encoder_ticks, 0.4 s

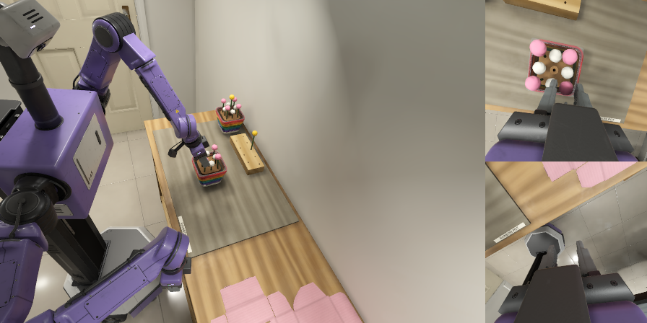R joints 81 84 104 123 -49 -117 77, 409 -344 191, 0 0 -100, 2 -100 0, 40. L joints 156 -6 23 119 -33 -32 87, 476 121 179, 33 11 -94, 33 -94 0, 36. Torso joints 757. Base. Camera 485 -606 989, 13 66 -74, 99 -7 12
2966,2999,3236,3444,1490,722,2922,40,3824,1982,2315,3404,1667,1687,3033,36,757,0,0,2048

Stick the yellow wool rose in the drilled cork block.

2966,2999,3236,3445,1490,721,2923,40,3843,2000,2323,3406,1682,1660,3027,36,757,0,0,2048
